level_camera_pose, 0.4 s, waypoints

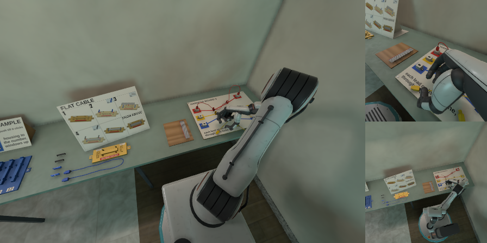R 264 714 528, -42 84 -34, -64 0 77, 15, tips 24 41 155, 24 93 156, 9 62 105, -14 57 94, -30 56 85. Base. Camera 1580, 0 78 62, 100 0 0
R566679382458584466436500577015t500500500i500500500m500500500r500500500l500500500 B500500500

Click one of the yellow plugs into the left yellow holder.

R562687379467585458422500563011t500502500i500498500m500500501r500501500l500500501
